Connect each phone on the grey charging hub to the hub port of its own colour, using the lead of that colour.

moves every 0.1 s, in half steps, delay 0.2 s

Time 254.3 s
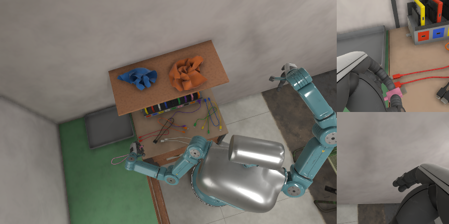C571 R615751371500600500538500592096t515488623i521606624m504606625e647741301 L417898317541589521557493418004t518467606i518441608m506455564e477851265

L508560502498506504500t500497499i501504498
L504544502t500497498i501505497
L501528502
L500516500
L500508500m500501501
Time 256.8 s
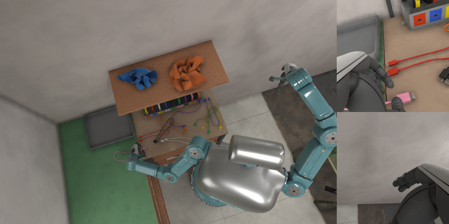C571 R615751371500600500538500592096t515488623i521606624m504606625e647741301 L416908316539591516553493415010t518471606i518435608m506456574e475852269

hold
hold
L499500520501504502500t500496500i500504500
L500498539502508503500t500498499i500501499
L498498562504512502500t500495498i500504498m500500498
L500498575506516501500t500498500i500502500m500501500
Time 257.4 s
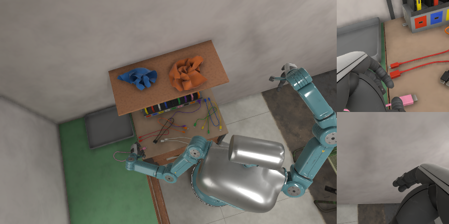C571 R615751371500600500538500592096t515488623i521606624m504606625e647741301 L415906317539591516552493415009t518471607i518436608m506456574e474851269

L499498585506518501500t500499500i500502500m500500499
L501498584507516503500t500501501i500500501m500500501
L500498568506514501500t500500499i500501500
L499498549504510502500t500496499i500504499m500500498
L499498527t500499500i500501500m500500501
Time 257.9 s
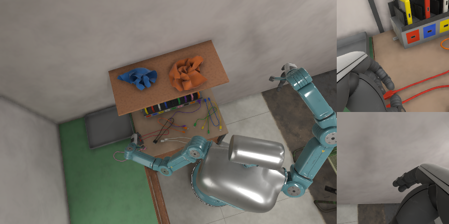C571 R615751371500600500538500592096t515488623i521606624m504606625e647741301 L415906336539591515540498408004t518467606i518439607m506457573e468851280

Lt500497499i500502499m500500499
Lt500501501i500498501m500500502
hold
hold
L507510503500502500500
L515522504
